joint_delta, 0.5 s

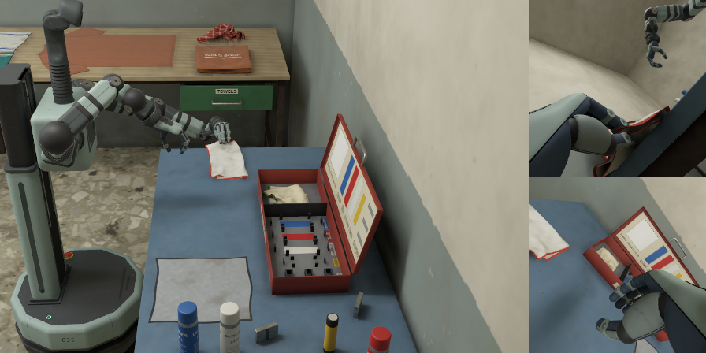R joints 166 59 58 115 80 -15 -36, 440 -294 210, 8 1 -100, 100 0 8, 27, tips 13 20 104, 17 59 105, 3 59 105, -11 59 102. L joints 67 27 82 39 -67 -63 -54, 591 96 21, 13 -92 -37, -4 36 -93, 0, tips 13 -31 105, 19 -42 106, 7 -41 106, -11 -38 103. Torso joints 555. Base. Camera 555 -1992 1132, 8 85 -52, 100 -8 3

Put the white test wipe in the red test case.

R501500500500500500500499t500500500i500501500m500500500r500500500 L721568214696548678464500t501483494i498511496m497506497r500500500 B500500500
